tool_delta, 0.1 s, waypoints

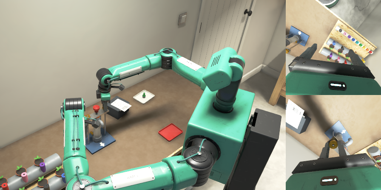R -133 1113 1307, 0 100 1, 22 1 -98, 28. L -213 996 916, 0 100 0, -41 0 -91, 110. Base. Camera 1346, 4 61 79, 100 -7 0

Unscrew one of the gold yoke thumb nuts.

R500501500500501502510 L501500499500500500500 B500499501
